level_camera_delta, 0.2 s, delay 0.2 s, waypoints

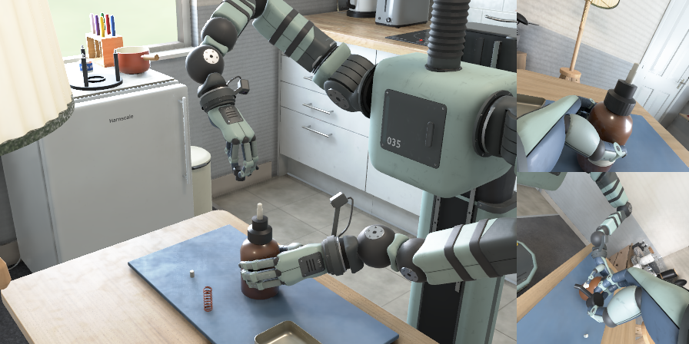R -32 426 981, 0 100 -1, 57 -1 -82, 18, tips 12 23 104, 20 53 105, 5 54 105, -8 36 47. L 3 543 861, -70 35 63, 67 0 75, 60, tips 13 -5 105, 18 -78 105, 4 -78 105, -11 -77 102. Base. Camera 1417, 0 40 91, 100 0 0

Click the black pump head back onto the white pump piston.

R513474453500465500486t503525491i498487496m500488495r500499501 L500501499499500500485t502468495i500516500m500511499r500505500 B500500500
